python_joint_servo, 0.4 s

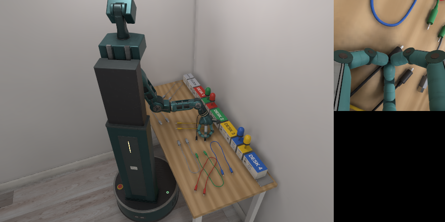R joints 78 16 78 -19 -62 153, 56 -446 7, -60 -3 -80, -44 85 30, 6, tips 0 -11 137, 10 6 136, -10 6 138. Torso joints 678. Base. Camera -1107 -418 1287, 73 14 -67, 15 -99 -4
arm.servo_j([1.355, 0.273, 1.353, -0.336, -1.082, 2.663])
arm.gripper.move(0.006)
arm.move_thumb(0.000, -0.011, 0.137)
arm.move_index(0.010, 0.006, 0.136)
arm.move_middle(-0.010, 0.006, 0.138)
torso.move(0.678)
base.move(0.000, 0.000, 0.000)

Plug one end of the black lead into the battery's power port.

arm.servo_j([1.355, 0.273, 1.350, -0.338, -1.077, 2.666])
arm.gripper.move(0.000)
arm.move_thumb(0.000, 0.001, 0.127)
arm.move_index(-0.005, -0.002, 0.124)
arm.move_middle(0.007, -0.004, 0.122)
